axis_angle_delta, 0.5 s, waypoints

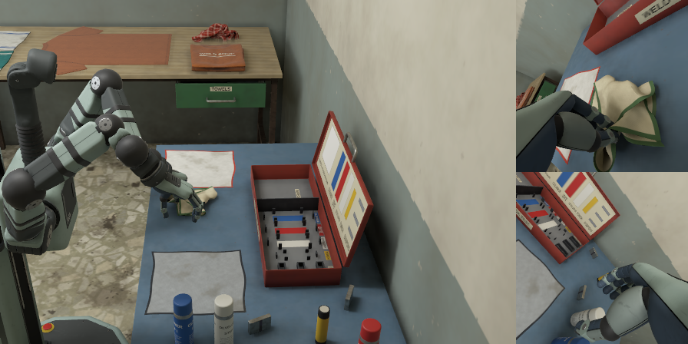R 470 -342 310, 0 1 -100, 100 0 0, 53, tips 12 7 104, 18 72 106, 3 73 105, -11 73 102. L 440 124 48, 1 0 -100, -66 -75 -1, 0, tips 13 -30 106, 18 -42 106, 2 -40 106, -10 -38 102. Base. Camera 542 -1516 1132, 8 85 -52, 100 -7 3

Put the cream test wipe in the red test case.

right position: 0.0 0.0 0.0; rotation: -0.56 0.83 0.00 0.1; gripper: 5.3; thumb: 0.0 0.0 0.0; index: 0.0 0.0 0.0; middle: 0.0 0.0 0.0; ring: 0.0 0.0 0.0
left position: 4.2 0.3 18.4; rotation: -0.01 0.01 -1.00 33.4; thumb: 0.2 -2.7 -1.2; index: -0.2 1.4 -0.6; middle: 0.2 0.8 -0.4; ring: 0.0 -0.1 0.0
base: 0.0 0.0 0.0
